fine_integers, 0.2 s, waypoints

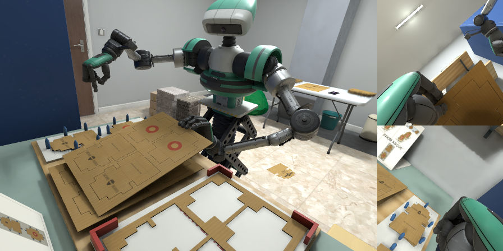R 648 -137 1065, 17 9 -98, 98 10 18, 0, tips 21 44 80, 18 48 125, 6 44 75, -10 40 67, -22 39 60. L 485 164 980, 98 -11 19, 21 17 -96, 0, tips 16 -43 123, 19 -57 126, 4 -54 125, -12 -51 121, -28 -52 109. Base. Camera 944 633 1279, -66 -63 -41, -71 70 8
64829,-13658,106519,20411,22772,2784,0,2065,4444,8003,1764,4785,12459,571,4401,7455,-1031,4015,6652,-2215,3870,5988,48457,16426,98039,-8864,12054,-12262,0,1598,-4349,12285,1940,-5686,12592,363,-5365,12497,-1224,-5086,12124,-2772,-5187,10876,0,0,0

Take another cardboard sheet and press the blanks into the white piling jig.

64804,-13652,106562,20467,22813,2858,0,2062,4453,8001,1688,4825,12503,570,4347,7521,-1033,3981,6683,-2225,3927,5963,48131,15616,99025,-8061,11252,-12455,0,1680,-5955,11612,1953,-4063,11888,416,-4808,12216,-1235,-4908,11986,-2765,-5182,10876,9,-13,-2
